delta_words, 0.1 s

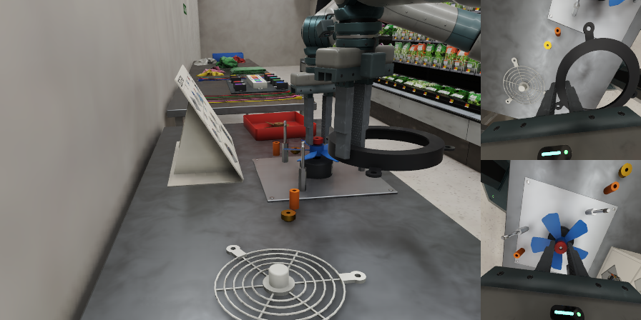R 185 269 956, 0 100 0, -98 0 -21, 30. L 178 198 631, -1 100 0, 85 1 53, 23. Camera 1189, -1 32 95, 100 3 0

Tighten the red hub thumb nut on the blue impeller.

R left 1 away 2 cw 32 close 30 L right 0 tipaway 0 close 23
